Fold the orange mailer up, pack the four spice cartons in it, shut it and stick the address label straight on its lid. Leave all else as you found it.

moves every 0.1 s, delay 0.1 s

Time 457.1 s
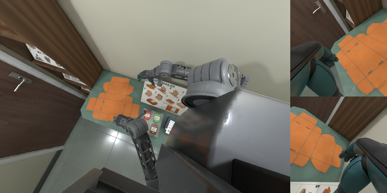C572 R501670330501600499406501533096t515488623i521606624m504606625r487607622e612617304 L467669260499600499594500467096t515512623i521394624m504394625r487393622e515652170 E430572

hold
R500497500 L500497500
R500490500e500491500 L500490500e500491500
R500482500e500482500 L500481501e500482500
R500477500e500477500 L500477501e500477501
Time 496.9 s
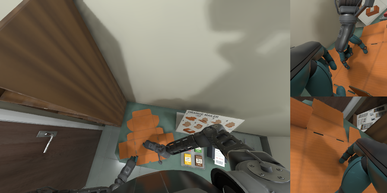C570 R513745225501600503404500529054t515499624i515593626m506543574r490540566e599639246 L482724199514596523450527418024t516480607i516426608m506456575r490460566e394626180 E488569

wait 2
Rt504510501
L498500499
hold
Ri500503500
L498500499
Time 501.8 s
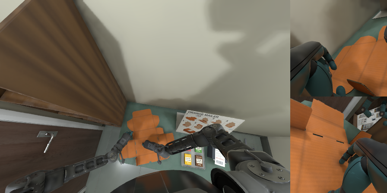C570 R511745225501600502404501529041t514511624i515591626m506543573r490541564e598639247 L469725242514596524451527417024t516480607i516426608m506456575r490460566e389621193 E488569

L464514478499497501500e492490492
L465514477499498500500e492491495
L466517480499498500500
L471524482499498501500
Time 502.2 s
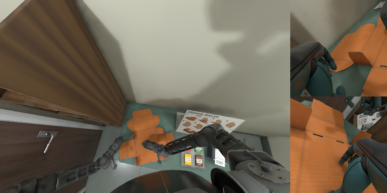C570 R511745225501600502404501529041t514511624i515591626m506543573r490541564e598639247 L453731232512597522454526415024t516480607i516426608m506456575r490460566e385617189 E488569

L480533488499499501500
L491540494498499501500
L501533499500500500500
L509515500503500498500
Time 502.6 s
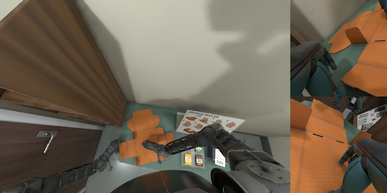C570 R511745225501600502404501529042t514510624i515591626m506543573r490541564e598639247 L444744227511597521455524414024t516480607i516426608m506456575r490460566e390622190 E488569

L512499500506500497500
L512492500507500497500
L510489501507500497500
L509488500505500497500
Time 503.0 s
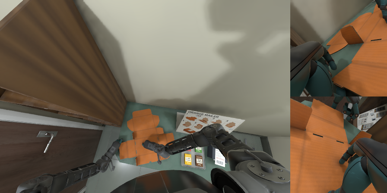C570 R511745225501600502404501529041t514511624i515591625m506543573r490541564e598639247 L448746228514595528456531416024t516480607i516426608m506456575r490460566e394626190 E488569

L511483500
L516475501499500500500
L521471499498500501500
L524471495
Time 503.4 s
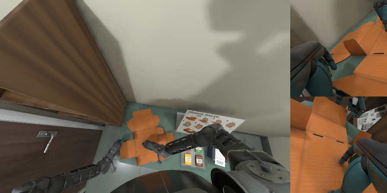C570 R511745225501600502404501529041t514511624i515591626m506543573r490541564e598639247 L452738229516594531457535417024t516480607i516426608m506456575r490460566e391624189 E488569

L527474491t501500500
L529477490e499498496
L532481490e503503497
L535484491e507507497
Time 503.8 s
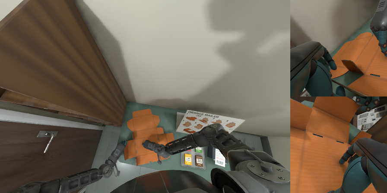C570 R511745225501600502404501529042t513510624i515591626m506543573r490541564e598639247 L463727226516594531456534417024t516480607i516426608m506456575r490460566e388620185 E488569

L537489493501500499500t502500499e511512498
L538494500502499498500
L530498503502499498500
L515500502t502501500
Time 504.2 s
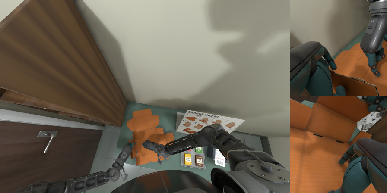C570 R511745225501600502404501529042t513510624i515591626m506543573r490541564e598639247 L478722224517593532457536417024t517480606i516426608m506456575r490460566e393625185 E488569

L498495499500500501500
L486484498498500501500
L478475497496500502500t502500501
L475472497496500502500
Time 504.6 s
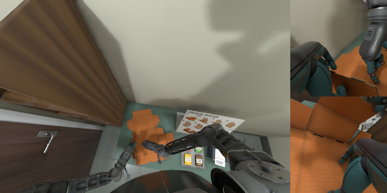C570 R511745225501600502404501529041t514511624i515591625m506543573r490541564e598639247 L479718224516593532457536417025t518481606i516426608m506456575r490460566e392624184 E488569

L481478497497500501500
L491490498t498500500
L499498499
hold
